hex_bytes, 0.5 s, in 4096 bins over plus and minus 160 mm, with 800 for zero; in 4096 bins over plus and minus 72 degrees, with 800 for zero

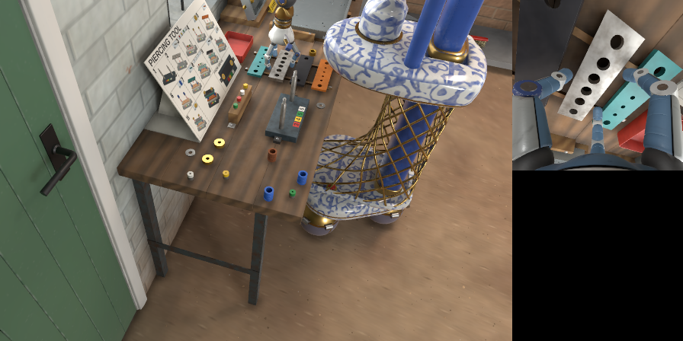R 130 952 1373, -1 100 -1, -96 0 28, 83, tips 0 -50 146, 43 25 147, -43 25 147. Base. Camera 1745, 4 75 66, 100 -5 0

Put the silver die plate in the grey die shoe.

7F280687D80080080084680080B7F17AB7D68018547D4800800800800
